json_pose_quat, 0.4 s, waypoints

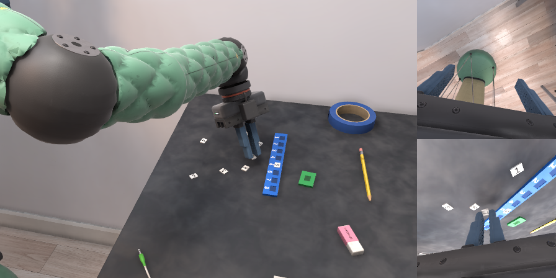R 773 -529 798, -2 -47 -88, 100 -8 3, 11. L 443 -34 1064, 0 0 -100, 0 -100 0, 110. Camera 254 -1096 1390, 47 66 -59, 81 -59 -2
{"right": {"position": [0.773, -0.529, 0.798], "rotation": [0.174, 0.717, 0.654, -0.169], "gripper": 0.011}, "left": {"position": [0.443, -0.034, 1.064], "rotation": [0.001, -1.000, -0.001, 0.002], "gripper": 0.110}}

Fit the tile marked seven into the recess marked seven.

{"right": {"position": [0.772, -0.581, 0.794], "rotation": [0.104, 0.874, 0.428, -0.207], "gripper": 0.000}}
